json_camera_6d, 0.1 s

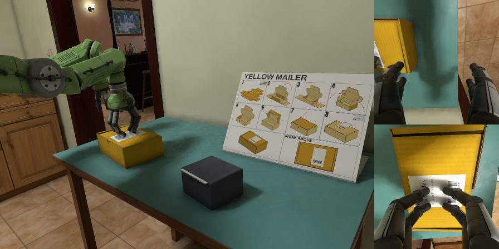R -226 23 995, 11 94 32, -77 29 -57, 24, tips 18 -21 146, 18 20 146, -18 20 146, -18 -20 146. L -334 -65 1149, 20 93 30, -61 -12 78, 126, tips 18 74 147, 18 -74 146, -18 -74 146, -18 74 147. Base. Camera 388, -8 -95 -29
{"right": {"position": [-0.226, 0.023, 0.995], "rotation": [0.627, 0.183, -0.757, -0.771, 0.285, -0.570], "gripper": 0.024, "thumb": [0.018, -0.021, 0.146], "index": [0.018, 0.020, 0.146], "middle": [-0.018, 0.020, 0.146], "ring": [-0.018, -0.020, 0.146]}, "left": {"position": [-0.334, -0.065, 1.149], "rotation": [-0.763, 0.344, -0.548, -0.614, -0.119, 0.780], "gripper": 0.126, "thumb": [0.018, 0.074, 0.147], "index": [0.018, -0.074, 0.146], "middle": [-0.018, -0.074, 0.146], "ring": [-0.018, 0.074, 0.147]}, "base": [0.000, 0.000, 0.000]}

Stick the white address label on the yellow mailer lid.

{"right": {"position": [-0.217, 0.017, 1.002], "rotation": [0.628, 0.184, -0.756, -0.771, 0.276, -0.573], "gripper": 0.030, "thumb": [0.018, -0.021, 0.147], "index": [0.018, 0.024, 0.147], "middle": [-0.018, 0.024, 0.147], "ring": [-0.018, -0.023, 0.147]}, "left": {"position": [-0.333, -0.065, 1.151], "rotation": [-0.763, 0.343, -0.548, -0.614, -0.119, 0.780], "gripper": 0.126, "thumb": [0.018, 0.074, 0.147], "index": [0.018, -0.074, 0.147], "middle": [-0.018, -0.074, 0.146], "ring": [-0.018, 0.074, 0.147]}, "base": [0.000, 0.000, 0.000]}
